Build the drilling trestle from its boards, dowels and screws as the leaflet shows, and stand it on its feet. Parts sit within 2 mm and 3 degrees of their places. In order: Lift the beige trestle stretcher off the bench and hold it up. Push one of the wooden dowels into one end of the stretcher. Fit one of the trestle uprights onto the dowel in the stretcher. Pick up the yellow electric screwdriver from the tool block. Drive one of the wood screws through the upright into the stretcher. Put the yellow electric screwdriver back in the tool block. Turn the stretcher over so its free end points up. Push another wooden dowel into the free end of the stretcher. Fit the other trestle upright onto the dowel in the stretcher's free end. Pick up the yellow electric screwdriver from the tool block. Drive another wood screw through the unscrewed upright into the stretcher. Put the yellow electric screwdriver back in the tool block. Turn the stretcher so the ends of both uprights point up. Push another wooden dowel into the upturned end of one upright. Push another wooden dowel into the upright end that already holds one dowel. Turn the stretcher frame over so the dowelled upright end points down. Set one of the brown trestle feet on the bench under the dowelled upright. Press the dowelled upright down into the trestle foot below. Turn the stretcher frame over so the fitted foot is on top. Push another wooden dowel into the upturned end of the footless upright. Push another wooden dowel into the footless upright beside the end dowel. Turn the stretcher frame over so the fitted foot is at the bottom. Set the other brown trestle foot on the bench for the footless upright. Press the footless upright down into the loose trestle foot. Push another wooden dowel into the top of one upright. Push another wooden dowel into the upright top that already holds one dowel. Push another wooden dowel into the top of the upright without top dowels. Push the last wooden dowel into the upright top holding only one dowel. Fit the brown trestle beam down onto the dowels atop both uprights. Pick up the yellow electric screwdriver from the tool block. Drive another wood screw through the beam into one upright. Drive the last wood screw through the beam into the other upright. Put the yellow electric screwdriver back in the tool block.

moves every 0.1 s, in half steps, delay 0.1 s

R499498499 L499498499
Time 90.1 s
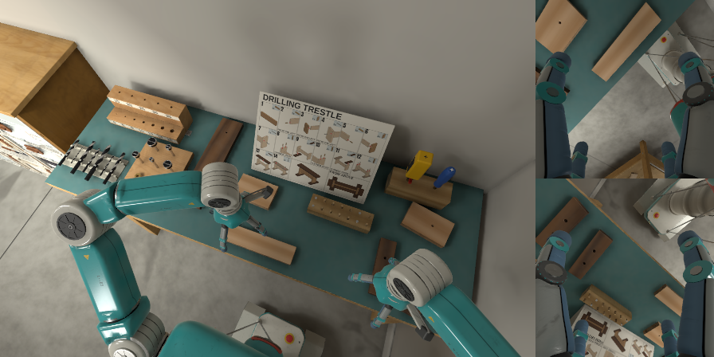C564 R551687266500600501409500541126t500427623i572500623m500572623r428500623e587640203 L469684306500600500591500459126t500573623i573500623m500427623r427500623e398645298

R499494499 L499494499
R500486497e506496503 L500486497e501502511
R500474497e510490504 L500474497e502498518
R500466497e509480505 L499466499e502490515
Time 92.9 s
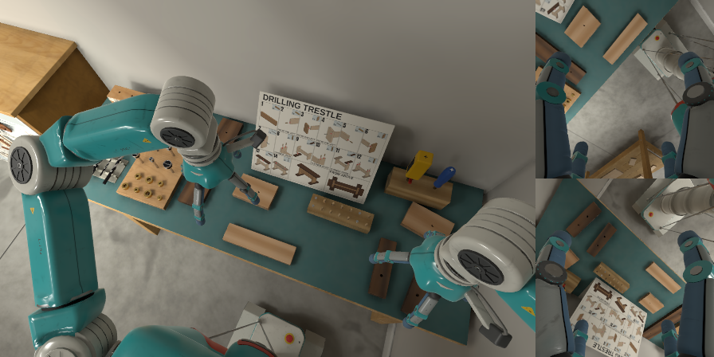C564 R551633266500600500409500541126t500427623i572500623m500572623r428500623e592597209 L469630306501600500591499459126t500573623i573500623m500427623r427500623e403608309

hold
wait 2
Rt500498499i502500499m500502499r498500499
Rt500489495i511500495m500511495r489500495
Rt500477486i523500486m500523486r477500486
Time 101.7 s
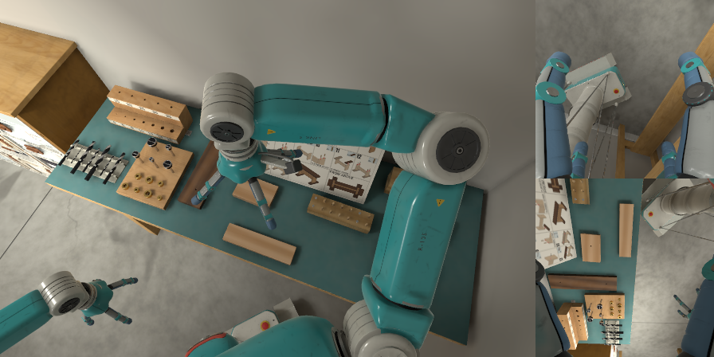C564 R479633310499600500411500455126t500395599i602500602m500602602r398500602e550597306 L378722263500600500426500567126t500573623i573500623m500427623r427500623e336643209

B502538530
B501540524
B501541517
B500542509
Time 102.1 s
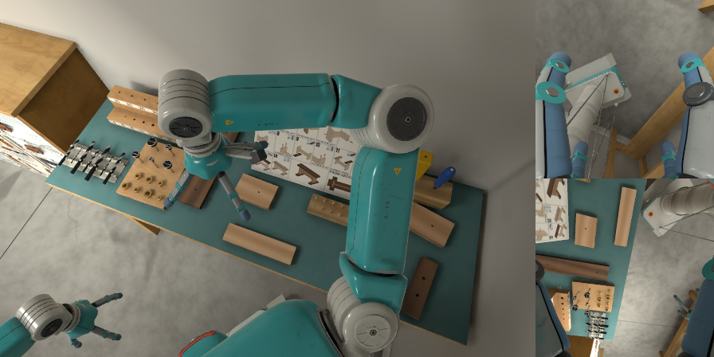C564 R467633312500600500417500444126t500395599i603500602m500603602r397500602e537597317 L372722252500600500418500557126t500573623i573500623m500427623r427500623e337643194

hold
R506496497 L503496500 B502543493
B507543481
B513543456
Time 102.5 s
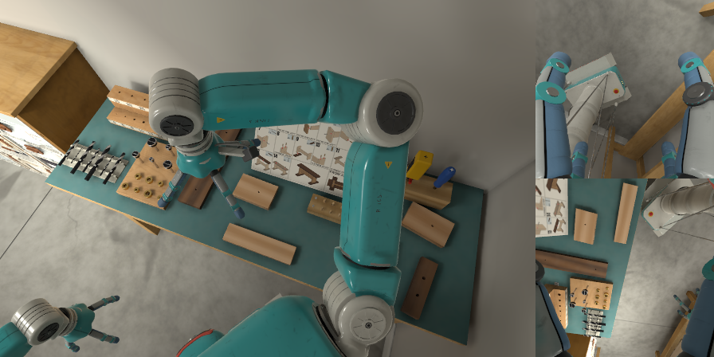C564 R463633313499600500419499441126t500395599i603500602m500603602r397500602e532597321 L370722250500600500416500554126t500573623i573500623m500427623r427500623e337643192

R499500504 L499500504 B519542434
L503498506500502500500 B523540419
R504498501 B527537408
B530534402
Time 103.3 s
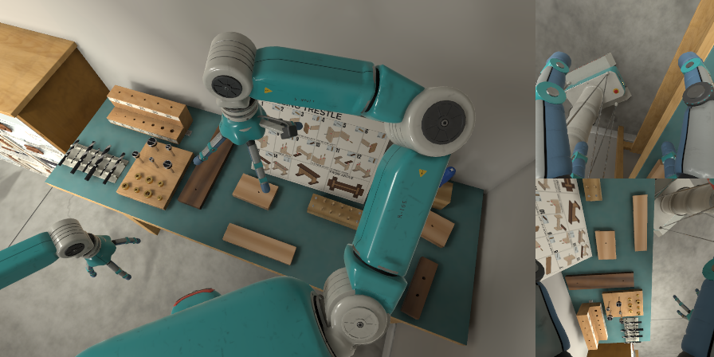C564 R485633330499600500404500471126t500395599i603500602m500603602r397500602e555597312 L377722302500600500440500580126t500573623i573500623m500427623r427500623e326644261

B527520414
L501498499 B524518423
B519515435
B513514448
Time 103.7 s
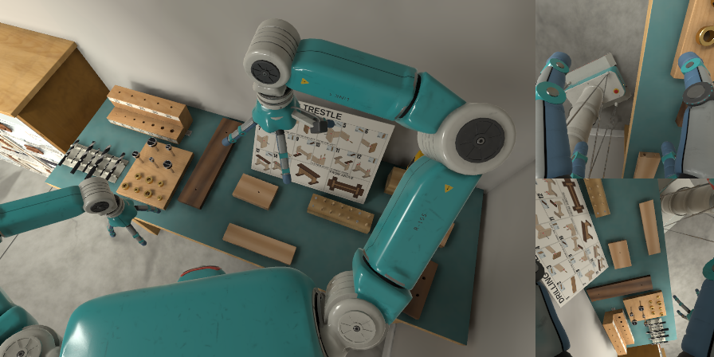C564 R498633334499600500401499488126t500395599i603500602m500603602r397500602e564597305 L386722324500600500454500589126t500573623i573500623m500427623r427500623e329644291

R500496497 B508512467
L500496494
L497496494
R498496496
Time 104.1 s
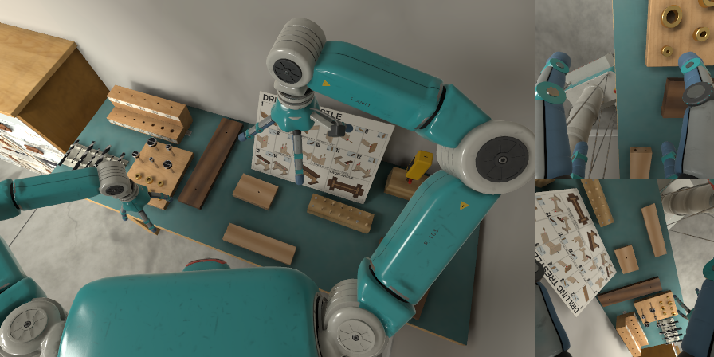C564 R504633333499600500400500495126t500395599i603500601m500603601r397500602e567597300 L392722331500600500461500592126t500573623i573500623m500427623r427500623e331643299

hold
L501498499500498500500
hold
hold
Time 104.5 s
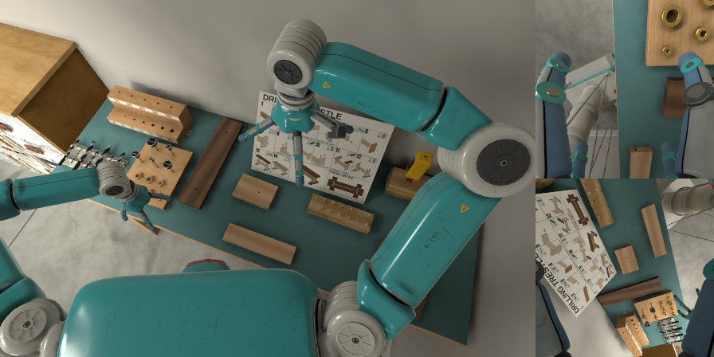C564 R504633333500600500400500495126t500395599i603500601m500603601r397500601e566597300 L392722331500600500460500592126t500573623i573500623m500427623r427500623e331644299

hold
L513500495t500497500i497500500m500503500r503500500 B500500500
L527502492t500488500i488500500m500512500r512500500
L550506483t500486504i481500505m500519505r519500505
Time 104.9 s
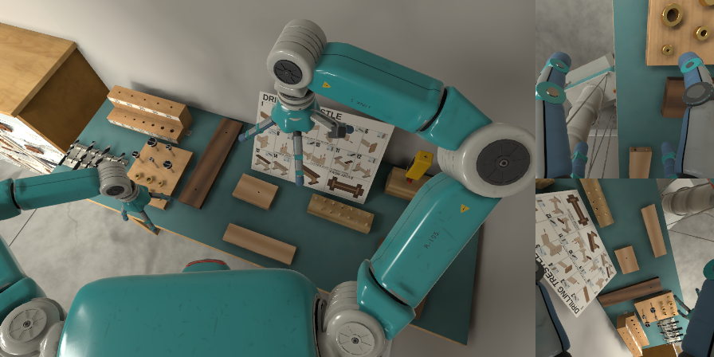C564 R504633332500600500400500496126t500395599i603500601m500603601r397500601e567597299 L394723330500600500460500592126t500571623i571500623m500429623r429500623e333644300

L573512482t500499500i499500500m500501500r501500500
L590518482t500500499i498500499m500502499r502500499
L602518477t500503497i503500497m500497497r497500497
L606518472t500499499
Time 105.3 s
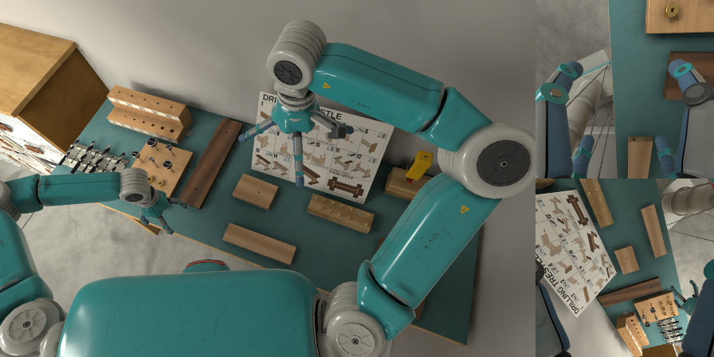C564 R504633333500600500400500496126t500395599i603500601m500603601r397500601e567597299 L408725327500600500460500592114t500564624i563500625m500437625r437500625e341649308

R498496496 L606518472501498499500t500495500i496500500m500504500r504500500e590530547
L606518475t500475501i466500499m500534499r534500499
L606518475t500498500i498500500m500502500r502500500
R501498499 L606518475i505500499m500495499r495500499
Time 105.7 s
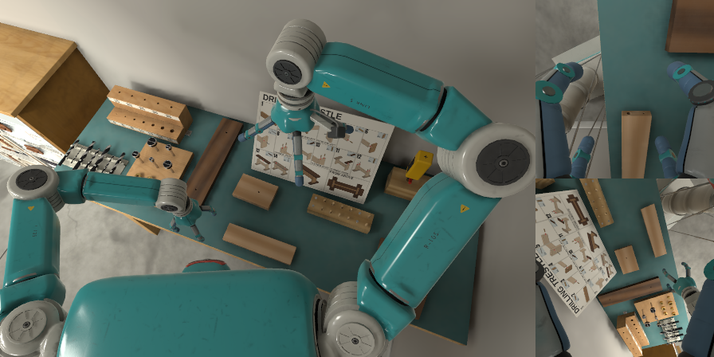C564 R504633333500600500400500496126t500395599i603500601m500603601r397500601e566597300 L434731321500600500459500591086t500551624i548500625m500452625r452500625e367657320

L606518472
L606518472
L605518474
L595516478
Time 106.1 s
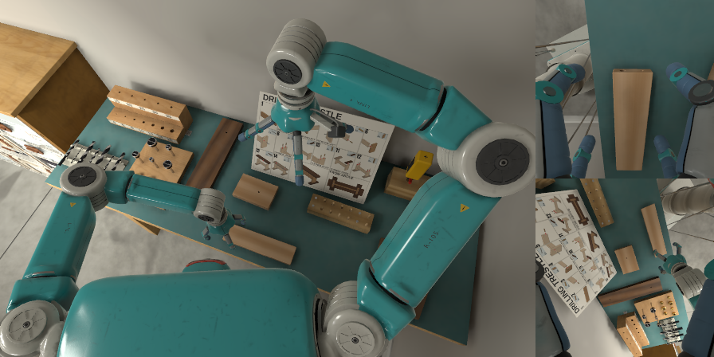C564 R504633333500600500400500496126t500395599i603500601m500603601r397500601e566597300 L454735316500600500459500591107t500561623i559500623m500441623r441500623e384663322

L581514479
L557510485
R501498496 L535504491
L515500495
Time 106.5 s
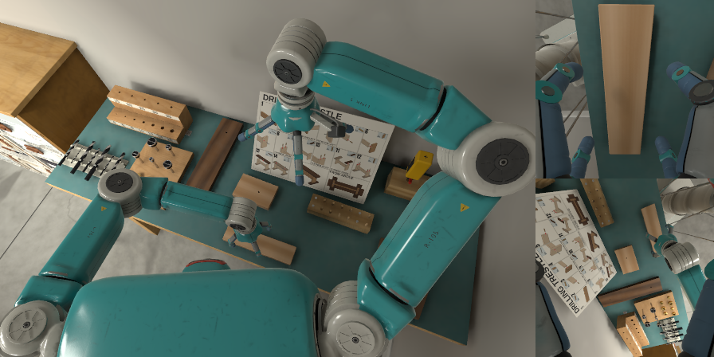C564 R504633333500600500400500495126t500395599i604500601m500604601r396500601e566597300 L473739312500600500459500591108t500561623i560500623m500440623r440500623e403667320

hold
hold
hold
hold
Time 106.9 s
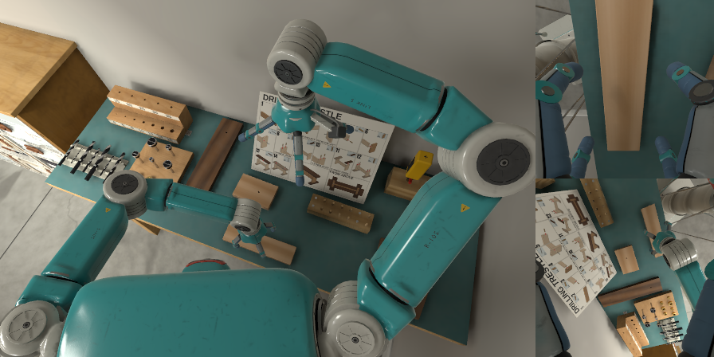C564 R504633333500600500400500495126t500395599i604500601m500604601r396500601e567597300 L474739311500600500459500591108t500561623i560500623m500440623r440500623e404668320

hold
hold
hold
L501510496
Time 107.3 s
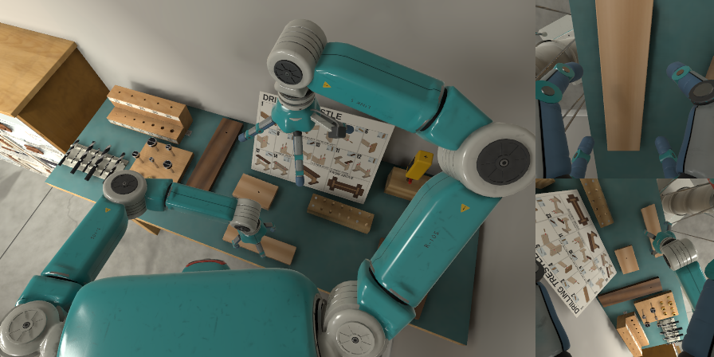C564 R504633333500600500400500495126t500395599i604500601m500604601r396500601e567597300 L474739311500600500459500591108t500561623i560500623m500440623r440500623e404668320

L504524496
L507538493
L507546493500502500500
L505546494
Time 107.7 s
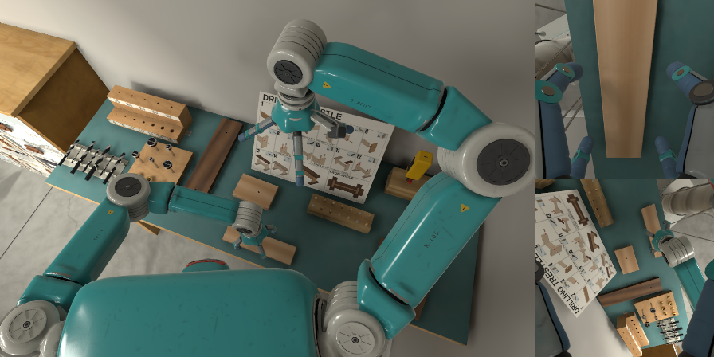C564 R504633333500600500400500495126t500395599i604500600m500604600r396500600e567597300 L475744311500600500459500591108t500561623i560500623m500440623r440500623e405671318

L500540497
L501528499e505510494
L499516499
hold
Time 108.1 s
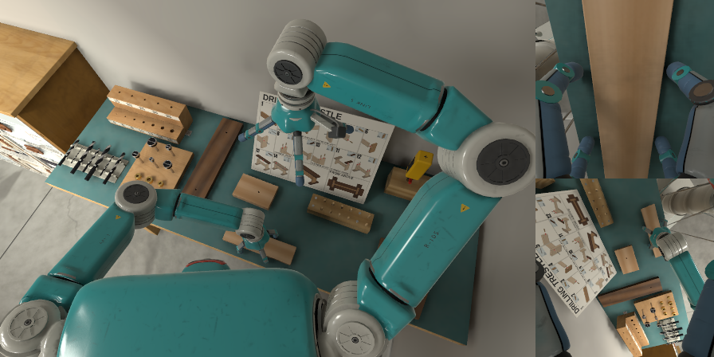C564 R504633333500600500400500495126t500395599i604500600m500604600r396500600e567597300 L475753310500600500460500592108t500561623i560500623m500440623r440500623e407675316

hold
hold
Rt500506506i492500508m500492508r508500508 L501498499t500494500i495500500m500505500r505500500
Rt500511509i488500510m500488510r512500510
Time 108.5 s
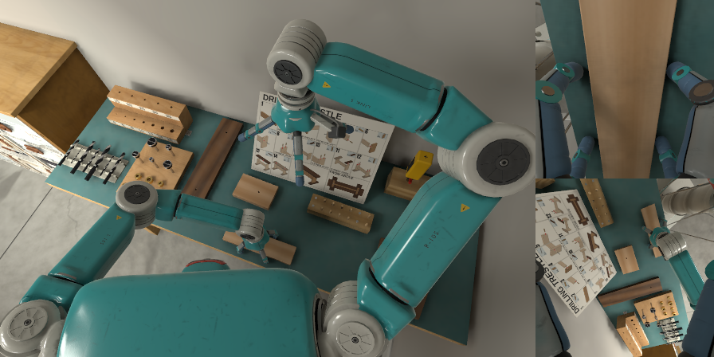C564 R504633333500600500400500495126t500395599i604500600m500604600r396500600e567597300 L475754310500600500460500592108t500561623i560500623m500440623r440500623e407676316

Rt500510508i489500509m500489509r511500509 Li495500500m500505500r505500500
Ri496500502m500496502r504500502 Li495500500m500505500r505500500
Ri501500498m500501498r499500498 Lt500499500i495500500m500505500r505500500
Rt500497495i508500493m500508493r492500493 Lt500499500i495500500m500505500r505500500
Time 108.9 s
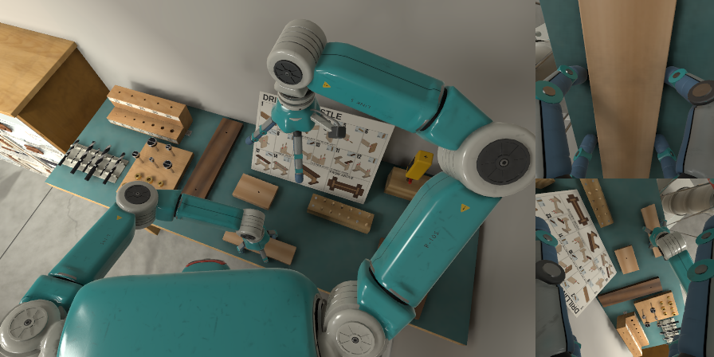C564 R504633333500600500400500495126t500411614i590500614m500590614r410500614e567597300 L475754310500600500460500592097t500555623i555500623m500445623r445500623e407676316

Rt500504502i515500486m500515486r485500486 Lt500498500i495500500m500505500r505500500
Rt500507505 Lt500497500i495500500m500505500r499500500
Rt500513509 Lt500496500i495500500m500505500r499500500
Rt500513509 Lt500496500i495500500m500501500
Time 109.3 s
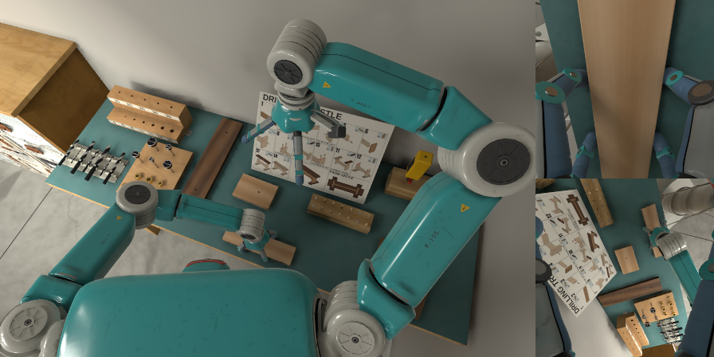C564 R504633333500600500400500495126t500412613i602500602m500602602r398500602e567597300 L475754310500600500460500592089t500553623i550500623m500450623r448500623e407676316

Rt500513508 Lt500501500i495500500m500499500
Rt500511506 Lt500491500i486500499m500514499r515500500
Rt500511503 Lt500470494i459500488m500542487r543500489
Rt500508501 Lt500453483i442500468m500559468r561500470
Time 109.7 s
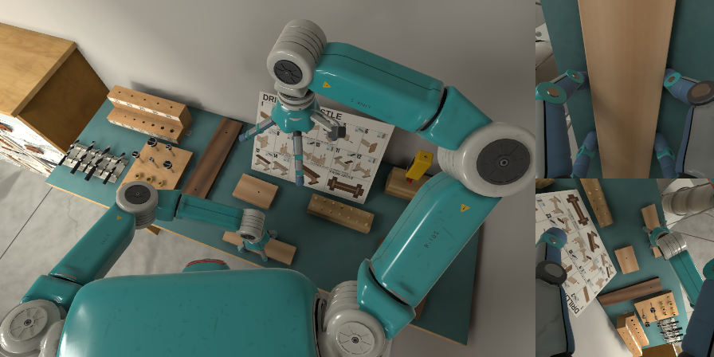C564 R504633333500600500400500495126t500425622i603500602m500603602r397500602e567597300 L475754310500600500460500592087t500552623i547500623m500452623r448500623e407676316

Lt500451479i439500461m500561461r563500463
Rt500500499
Rt500498500 Lt500454480r561500464
Rt500497500
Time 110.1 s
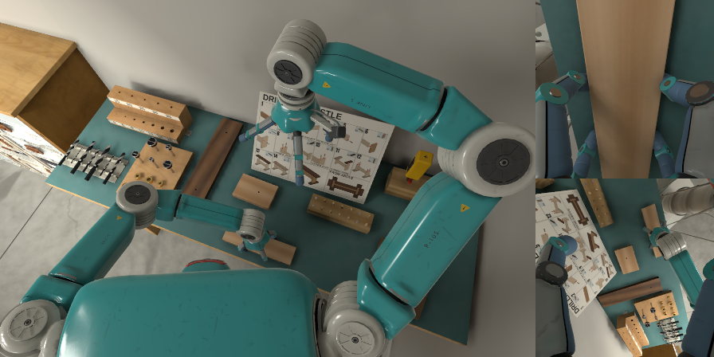C564 R504633333500600500400500495126t500433623i603500602m500603602r397500602e567597300 L475754310500600500460500592079t500547623i546500623m500455623r453500623e407676316

Rt500496500
Rt500499500i491500509m500491509r509500509
Rt500492497i499500501m500499501r501500501
Rt500501500i491500507m500491507r509500507
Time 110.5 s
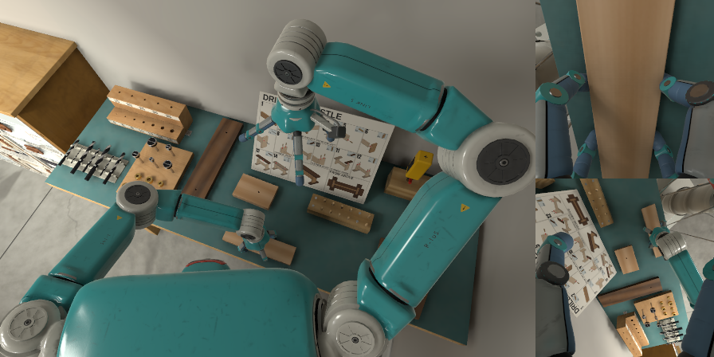C564 R504633333500600500400500495126t500429623i602500603m500602603r398500603e567597300 L475754310500600500460500592079t500547623i546500623m500455623r453500623e407676316

Ri494500503m500494503r506500503
Ri495500503m500495503r505500503
Ri496500501m500496501r504500501
Ri492500505m500492505r508500505
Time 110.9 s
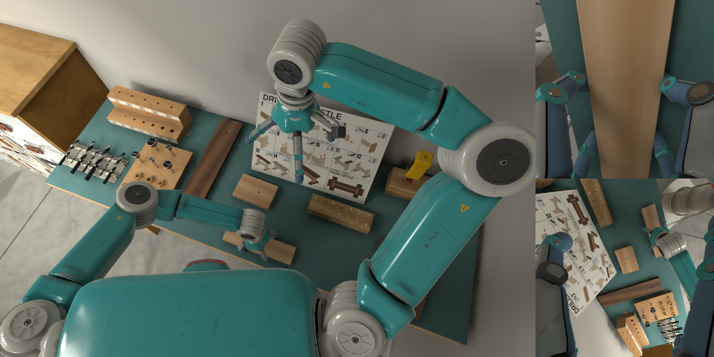C564 R504633333500600500400500495126t500430623i591500612m500591612r409500612e567597300 L475754310500600500460500592079t500547623i546500623m500455623r453500623e407676316

Rt500490496i489500507m500489507r511500507
Rt500489495i488500508m500488508r512500508
Ri487500508m500487508r513500508
Ri488500506m500488506r512500506
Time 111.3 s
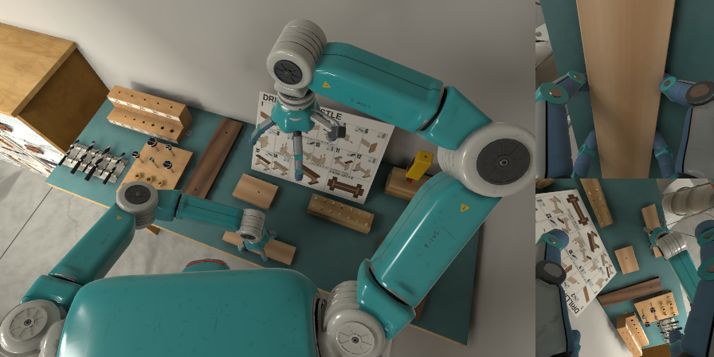C564 R504633333500600500400500495126t500421619i581500618m500581618r419500618e567597300 L475754310500600500460500592079t500547623i546500623m500455623r453500623e407676316

Rt500498499i488500504m500488504r512500504
Ri489500502m500489502r511500502
Ri487500501m500487501r513500501
Ri488500500m500488500r512500500
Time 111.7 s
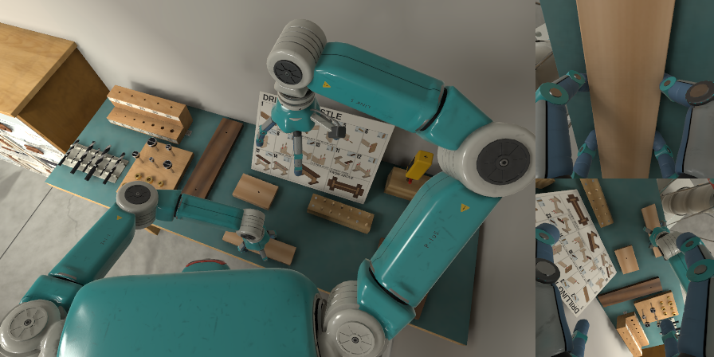C564 R504633333500600500400500495126t500419618i567500623m500567623r433500623e567597300 L475754310500600500460500592079t500547623i546500623m500455623r453500623e407676316

Ri489500500m500489500r511500500
Ri489500500m500489500r511500500
Ri488500500m500488500r512500500
Ri488500500m500488500r512500500
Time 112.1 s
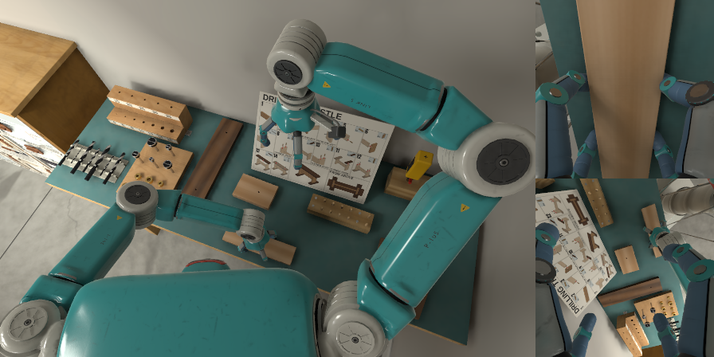C564 R504633333500600500400500495122t500419618i554500623m500554623r446500623e567597300 L475754310500600500460500592079t500547623i546500623m500455623r453500623e407676316

Ri488500500m500488500r512500500 Li440499461m501560461r561499464
Ri488500500m500488500r512500500 Li440499461m501560461r561499464
Ri488500500m500488500r512500500 Li440499461m501560461r561499464
Ri488500500m500488500r512500500 Li440499461m501560461r561499464
